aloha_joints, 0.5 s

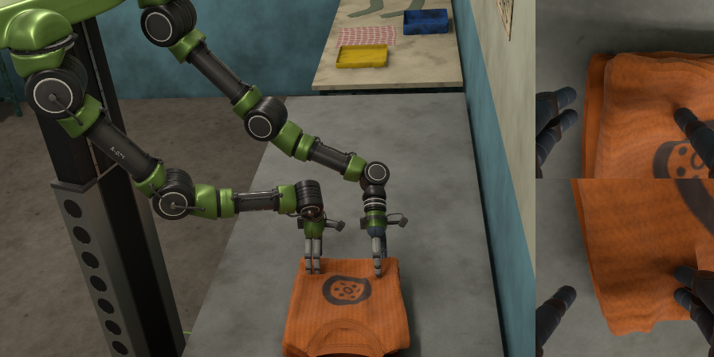R joints -34 25 58 29 -74 103, 511 104 82, 5 -17 -98, 25 -95 18, 92, tips 0 -55 147, 12 53 147, -12 54 148. L joints 5 35 33 62 -68 73, 679 148 81, 14 -27 -95, 25 -92 30, 91, tips 0 56 146, 12 -53 148, -12 -52 148. Torso joints 777. Base. Camera 1106 -1129 1202, -43 74 -52, 89 44 -12
[0.094, 0.619, 0.569, 1.089, -1.184, 1.275, 0.72, 0.000, 0.056, 0.146, 0.012, -0.053, 0.148, -0.012, -0.052, 0.148, -0.592, 0.434, 1.008, 0.511, -1.290, 1.801, 0.73, 0.000, -0.055, 0.147, 0.012, 0.053, 0.147, -0.012, 0.054, 0.148, 0.777, 0.000, 0.000, 0.000]

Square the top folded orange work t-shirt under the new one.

[0.127, 0.605, 0.595, 1.112, -1.228, 1.261, 0.79, 0.000, 0.059, 0.145, 0.012, -0.058, 0.147, -0.012, -0.058, 0.147, -0.617, 0.449, 0.998, 0.499, -1.287, 1.829, 0.79, 0.000, -0.059, 0.146, 0.012, 0.058, 0.147, -0.012, 0.058, 0.147, 0.778, 0.000, 0.000, -0.001]
